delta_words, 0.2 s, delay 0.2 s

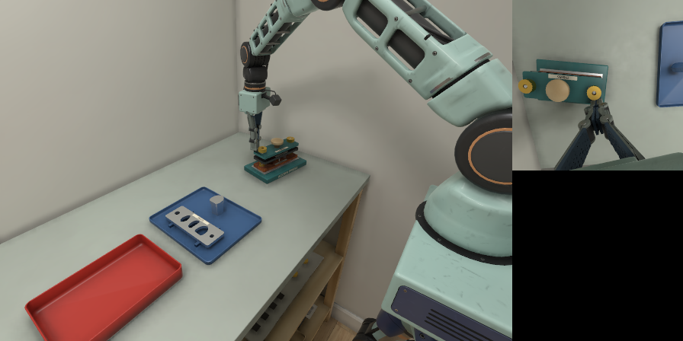R 1 406 837, 1 100 -1, -47 0 -88, 0. Base. Camera 514, 1 52 86, 100 -1 0

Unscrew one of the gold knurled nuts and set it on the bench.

R left 2 away 1 tipaway 0 open 38 B500500500
